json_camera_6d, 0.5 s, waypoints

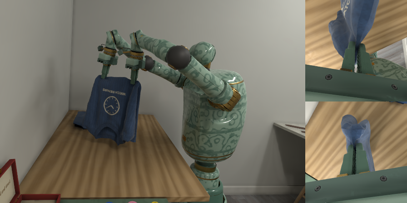R -261 -136 1266, -28 92 26, 46 -11 88, 3. L -95 -101 1184, -13 92 37, 46 -27 85, 7. Base. Camera 1319, 11 -98 -19
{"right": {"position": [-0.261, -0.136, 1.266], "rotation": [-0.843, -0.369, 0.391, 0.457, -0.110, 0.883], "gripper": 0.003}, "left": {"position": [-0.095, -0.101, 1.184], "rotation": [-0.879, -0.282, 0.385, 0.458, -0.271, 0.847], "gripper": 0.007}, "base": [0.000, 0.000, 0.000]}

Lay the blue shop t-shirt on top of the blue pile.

{"right": {"position": [-0.295, -0.136, 1.244], "rotation": [-0.918, -0.397, -0.010, 0.069, -0.184, 0.980], "gripper": 0.000}, "left": {"position": [-0.108, -0.113, 1.233], "rotation": [-0.965, -0.262, -0.027, 0.087, -0.416, 0.905], "gripper": 0.004}, "base": [0.000, 0.000, 0.000]}
